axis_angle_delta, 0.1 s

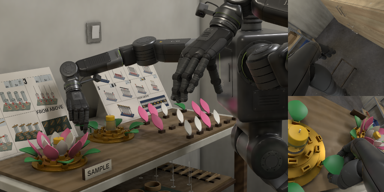R 526 -312 57, -1 0 -100, -28 96 0, 15, tips 15 26 124, 15 68 125, 6 44 64, -10 42 57, -22 41 52. L 243 424 316, 0 0 -100, -87 -50 0, 96, tips 15 12 123, 21 -106 124, 4 -106 125, -13 -107 122, -28 -104 102. Base. Camera 436 1410 504, -8 -98 -19, -100 8 -3

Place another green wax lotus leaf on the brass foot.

right position: 0.1 0.0 -0.2; rotation: 0.43 0.55 0.72 0.7; gripper: 0.0; thumb: 0.0 0.5 -0.1; index: 0.1 -0.4 0.0; middle: 0.0 0.0 0.0; ring: 0.0 -0.1 0.1; little: 0.1 -0.1 0.1
left position: 0.0 0.0 0.0; rotation: 0.31 -0.95 -0.07 0.1
base: 0.0 0.0 0.0
